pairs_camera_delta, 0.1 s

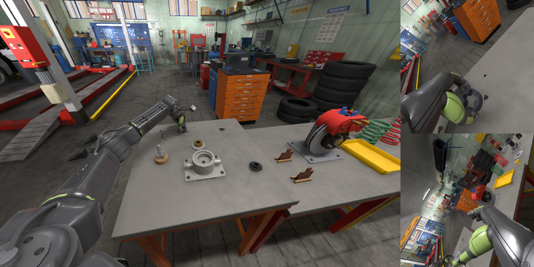R 458 92 121, -64 -50 58, 74 -23 63, 96, tips 15 -12 123, 21 106 124, 4 106 125, -13 107 122, -28 104 102. L -111 -37 805, 1 80 60, -8 59 -80, 54, tips 15 -11 125, 24 -81 126, 7 -81 126, -10 -40 66, -21 -39 59. Base. Head 23 36. Camera 466, 0 -81 -59

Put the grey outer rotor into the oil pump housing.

R: position x=+0 y=+0 z=+0 | L: position x=+0 y=+0 z=+0 grip=-2 thumb thumb_x=+0 thumb_y=-3 thumb_z=-1 index index_x=+0 index_y=+2 index_z=-1 middle middle_x=-1 middle_y=+3 middle_z=-1 ring ring_x=+0 ring_y=+0 ring_z=+0 little little_x=+0 little_y=+0 little_z=+0 | base forward=+0 left=+0 turn_left=+0.0
